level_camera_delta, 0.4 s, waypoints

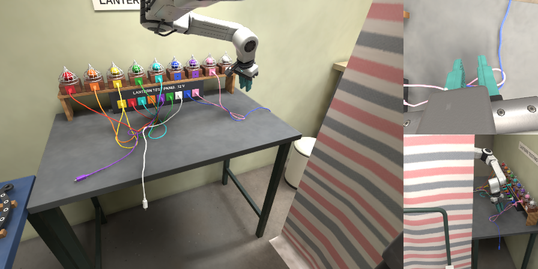R 203 358 918, 18 92 36, 69 14 -71, 22. Base. Camera 1309, 1 56 83, 100 -1 0

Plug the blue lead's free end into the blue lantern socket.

R598582507485539492500 B500500500
